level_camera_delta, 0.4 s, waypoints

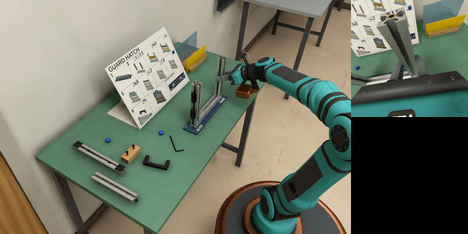R 205 836 1161, -73 49 47, 54 -1 84, 30. Camera 977, 0 68 73, 100 0 0

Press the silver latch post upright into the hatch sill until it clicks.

R499498500500500499526
